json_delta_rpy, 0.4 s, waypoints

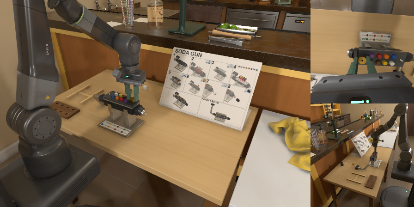R 420 -105 934, 0 0 -100, -15 99 0, 24. Base. Camera -220 -609 1416, 72 44 -54, 51 -86 -2

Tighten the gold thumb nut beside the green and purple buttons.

{"arm": {"position": {"x": 0.0, "y": 0.6, "z": 1.3}, "rotation": {"roll": 0.0, "pitch": 0.0, "yaw": -0.5}, "grip": 0.36}, "base": {"forward": 0.4, "left": -0.5, "turn_left": 0.0}}
